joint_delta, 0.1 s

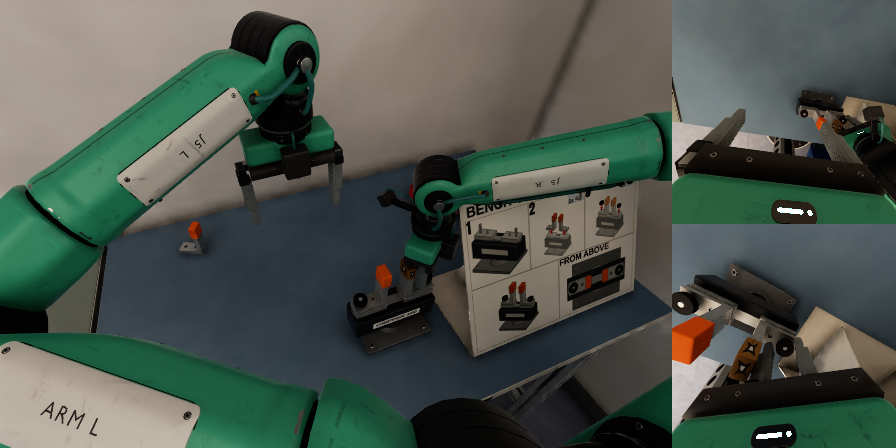R joints 102 -19 -110 75 -71 74 22, 458 237 123, -2 -7 -100, 92 -39 1, 30. L joints 131 86 -108 120 -75 107 -113, 409 456 317, 0 -1 -100, 50 -87 1, 110. Torso joints 673. Base. Camera 40 334 648, 71 12 -70, 15 -99 -2

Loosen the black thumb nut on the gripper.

R500500500500500501496470 B500500500
